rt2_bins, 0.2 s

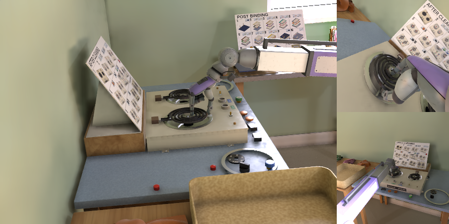R 794 132 83, 6 4 -100, 96 28 7, 27, tips 16 11 123, 17 74 123, 7 32 70, -7 28 64, -17 31 56. Base. Camera 744 1480 662, 11 -91 -39, -99 -9 -8

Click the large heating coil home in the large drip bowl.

0 129 128 128 128 128 128 221 128 128 128 128 126 127 128 128 128 128 128 128 128 128 128 128 128 128
